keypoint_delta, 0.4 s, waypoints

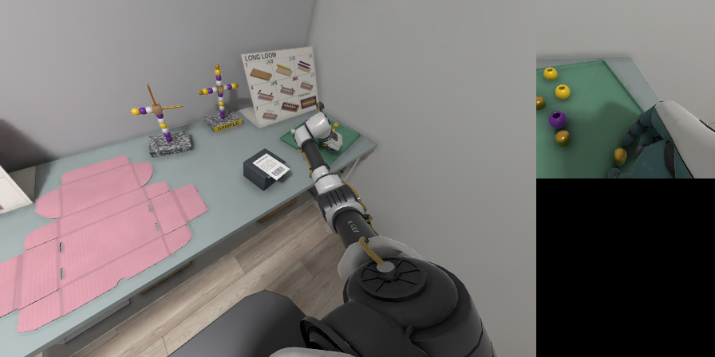R 315 514 677, -1 89 45, 100 0 1, 19, tips 15 23 124, 15 70 125, 6 43 74, -10 40 66, -21 39 59. Base. Head -35 41. Camera 534, 6 75 66, 100 -9 0

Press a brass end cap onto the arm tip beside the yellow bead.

R500501502519500501481500500t500514499i502487499m500500499r500500498l500500498 B500500500 E500500
